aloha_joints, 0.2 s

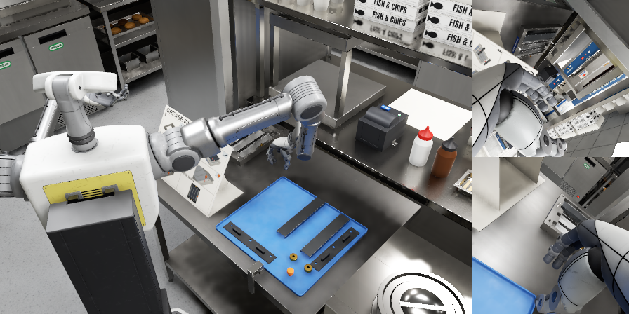R joints 9 109 -76 101 27 26 43, 355 -633 974, -1 0 -100, 85 52 -1, 48, tips 13 18 134, 26 83 136, 7 83 135, -11 43 71. L joints 47 17 -13 80 111 -70 118, 700 -57 1255, -7 -78 62, 2 63 78, 50, tips 13 -17 134, 26 -84 135, 7 -84 135, -11 -44 71. Torso joints 870. Base. Camera -872 -223 2113, 75 -14 -65, -22 -97 -5
[0.820, 0.289, -0.232, 1.389, 1.930, -1.214, 2.065, 0.48, 0.013, -0.017, 0.134, 0.026, -0.084, 0.135, 0.007, -0.084, 0.135, -0.011, -0.044, 0.071, 0.165, 1.895, -1.330, 1.760, 0.472, 0.457, 0.746, 0.47, 0.013, 0.018, 0.134, 0.026, 0.083, 0.136, 0.007, 0.083, 0.135, -0.011, 0.043, 0.071, 0.870, 0.000, 0.000, 0.000]

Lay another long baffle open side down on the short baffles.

[0.820, 0.288, -0.232, 1.389, 1.929, -1.213, 2.066, 0.48, 0.013, -0.018, 0.134, 0.026, -0.085, 0.135, 0.007, -0.085, 0.135, -0.011, -0.044, 0.071, 0.089, 1.961, -1.386, 1.837, 0.677, 0.516, 0.499, 0.47, 0.013, 0.019, 0.134, 0.026, 0.083, 0.136, 0.007, 0.082, 0.135, -0.011, 0.043, 0.071, 0.870, 0.000, 0.000, 0.000]
